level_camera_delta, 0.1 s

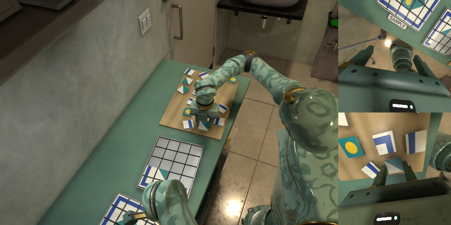R 78 917 724, 0 100 0, 96 0 -29, 43. L -49 714 216, -1 100 0, 17 0 99, 110. Base. Camera 1801, -6 75 66, 100 8 0

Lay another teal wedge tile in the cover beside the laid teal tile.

R496485491500494500496 L500500500 B500500500
